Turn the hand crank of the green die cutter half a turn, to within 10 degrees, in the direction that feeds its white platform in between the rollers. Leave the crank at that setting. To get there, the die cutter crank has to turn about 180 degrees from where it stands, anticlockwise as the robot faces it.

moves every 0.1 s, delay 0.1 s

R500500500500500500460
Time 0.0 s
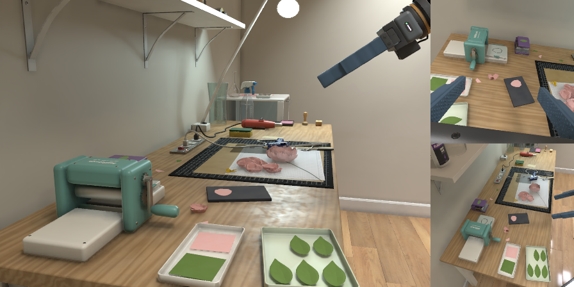C512 R554510441422556527531498595128e656408351

R490508496500500500460
R475520491499499501460
R464529488499499502500
R462530488499499502460
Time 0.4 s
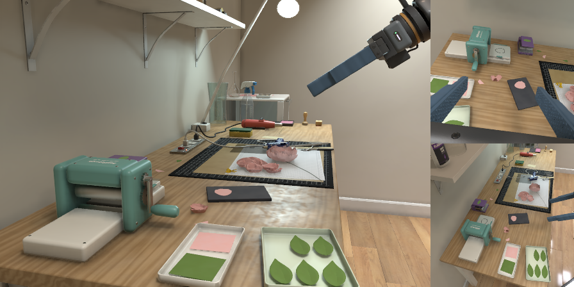C512 R547515439421556526530499595110e653408355

R462530487499499502460
R462530488499499502464
R461530489499499502500
R461530490499499502500
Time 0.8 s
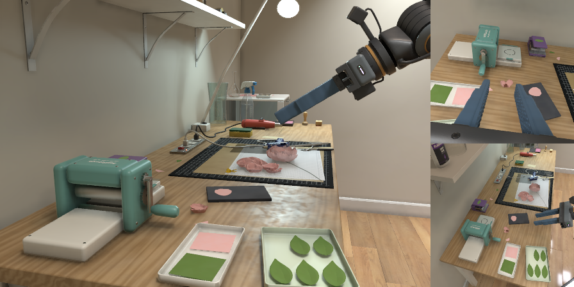C512 R528530433419554523529502596045e635412370

R462530490499499502500
R462530491499499503500
R462531492
R462531493499499502500
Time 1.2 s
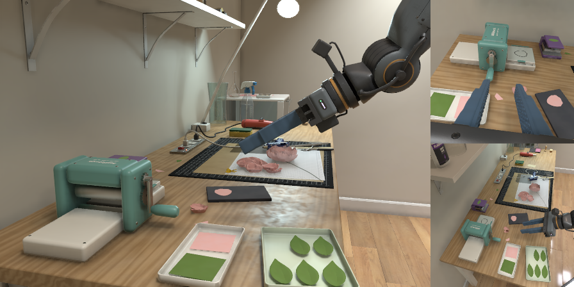C512 R511543429417552522528504596045e617419378

R462530493498499502500
R462531494498499503500
R472523495
R487510498
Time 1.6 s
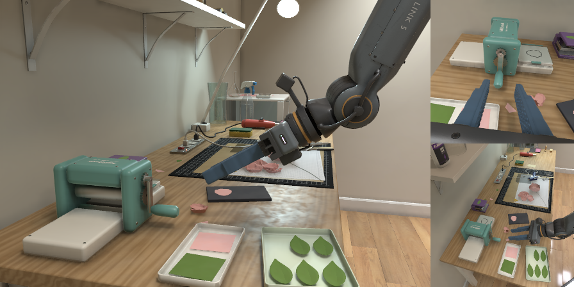C512 R497555427416550519526507596045e604428383

hold
hold
hold
hold
R486512502500500499500
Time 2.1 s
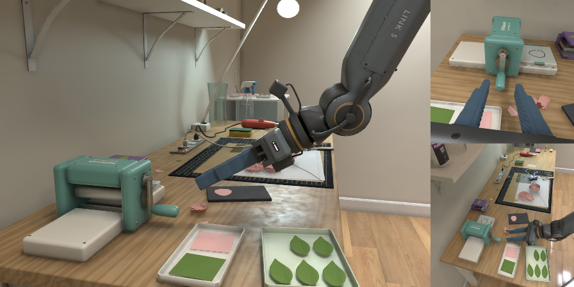C512 R496556426416550520526507596045e601430384

R472525504499500497500
R466532506499500496500
R469528506499500497500
R472525505
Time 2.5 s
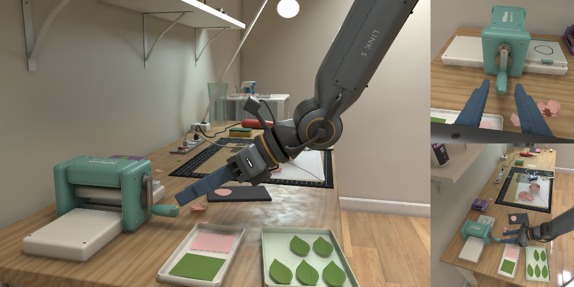C512 R484566428418553519527507596045e592437387

R478519505
R484513504
R490508502
R496504501
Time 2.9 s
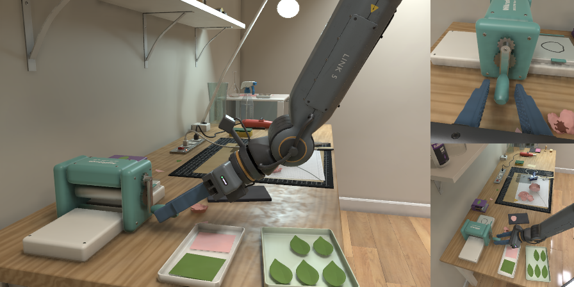C512 R475574430418554519527507596045e584447389

R499501500
hold
hold
R500500500500500500474
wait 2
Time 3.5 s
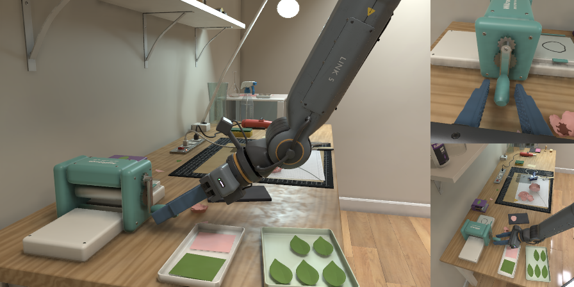C512 R475574430418554519527507596045e583448389

hold
hold
hold
R502500505501500500500
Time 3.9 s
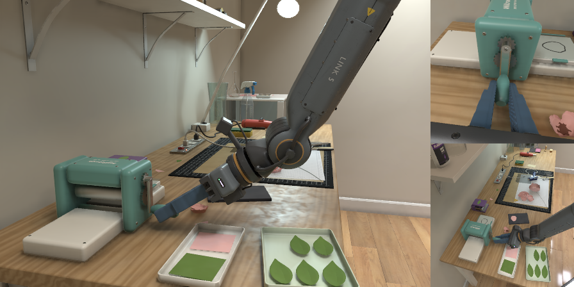C512 R475574430418554519527507596021e583448389

R504499513503500499497
R506497520504500499500
R506494522504500499500
R506490521504501499500
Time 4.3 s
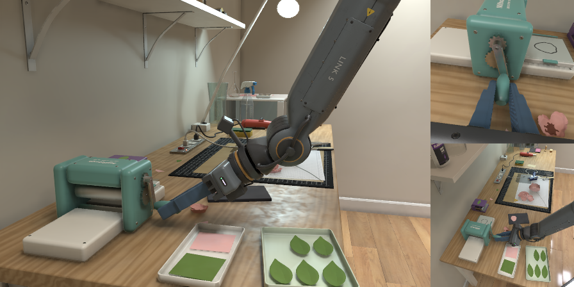C512 R477573437419555521526502597022e585447392

R505486518503501499505
R504483516503501500507
R503480514
R501478509501500500500
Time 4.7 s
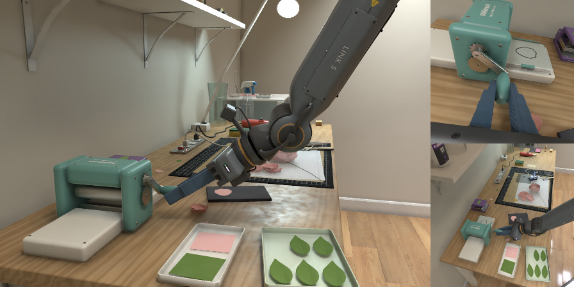C512 R479567443420555524527497596022e589444392

R500475506501500501506
R500473503
R499473499500500501500
R498474496
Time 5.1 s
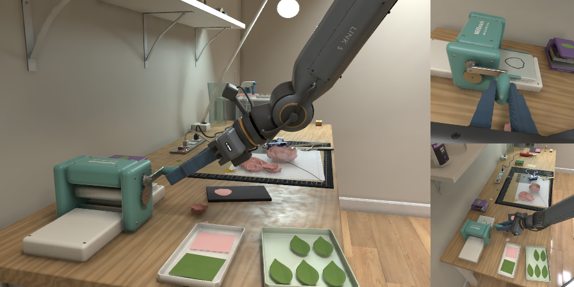C512 R479557445420555525527496596022e593438390

R497475493
R496476490
R495477487
R495480485
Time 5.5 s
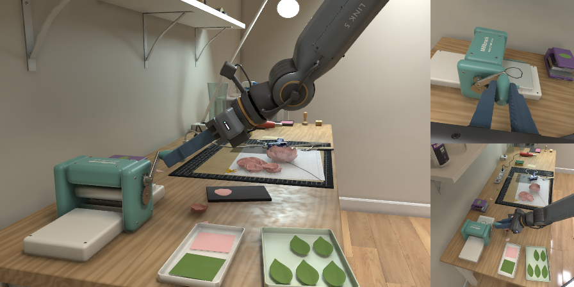C512 R478548440420555524527496596021e597433385

R494482483
R494485481
R494489480
R495493483
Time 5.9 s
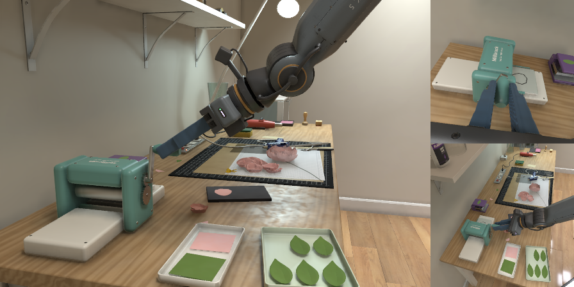C512 R476543434420555525527496596022e599430381

R497496491
hold
hold
R500500500500500500500
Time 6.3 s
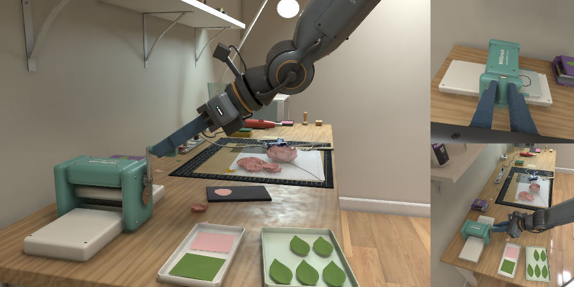C512 R475542431420555525527497596021e599429379

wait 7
R500500500500500500536
hold
hold
hold
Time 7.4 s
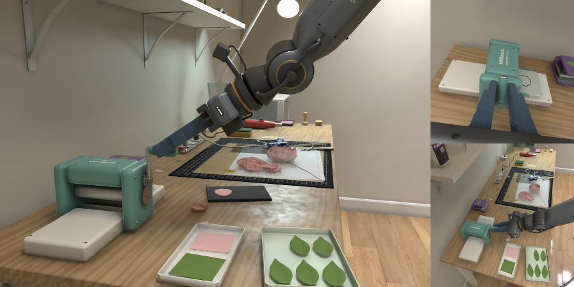C512 R475542431420555525527496596030e599429379

hold
hold
R503498499
R513490496
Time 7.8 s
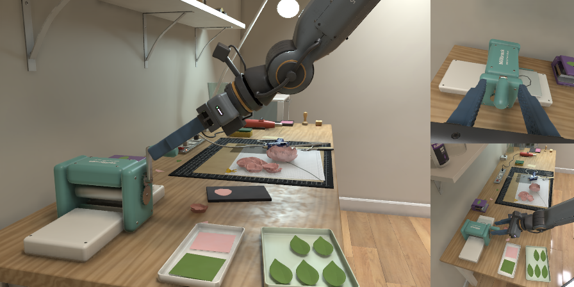C512 R475542431420555525527496596056e599429379

R524481492500499501500
R535474489
R541472488
R543470487
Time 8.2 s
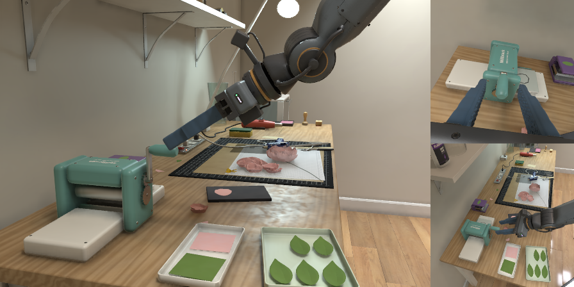C512 R484535428419554524527497596056e608423375

R538475489
R522485493
hold
hold
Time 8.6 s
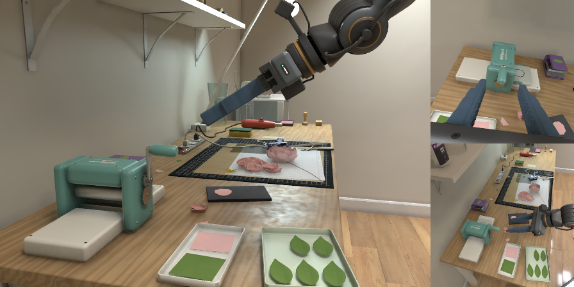C512 R499525423419554524527497596056e623415368

R500500500
hold
hold
hold
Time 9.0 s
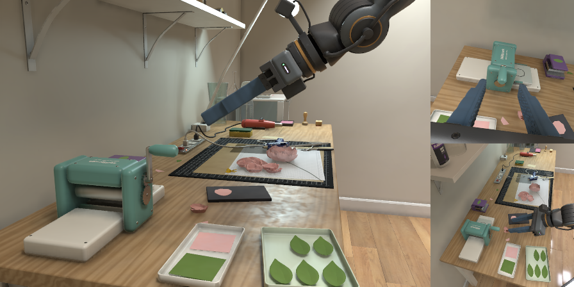C512 R499525423419554524526497596056e623415368

hold
hold
hold
hold
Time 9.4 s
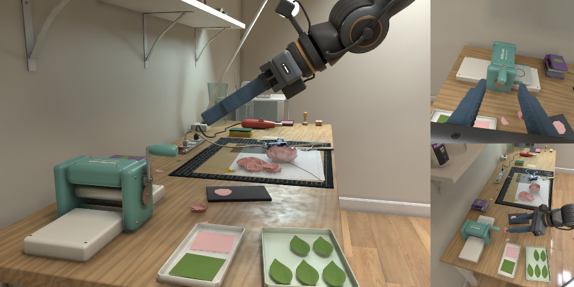C512 R499525423419554524526497596056e623415368

done
